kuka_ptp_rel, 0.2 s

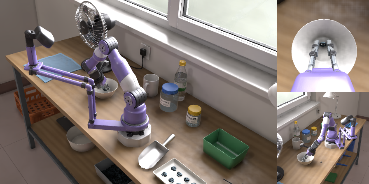R joints -52 35 110 35 18 -125, 328 186 29, 54 -19 -82, -32 -95 0, 22. Camera -1056 -85 924, 84 6 -55, 8 -100 2

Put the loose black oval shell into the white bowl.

PTP_REL {A1 0.03, A2 1.05, A3 -0.10, A4 -0.04, A5 -0.68, A6 0.49}
GRIP(31.6)
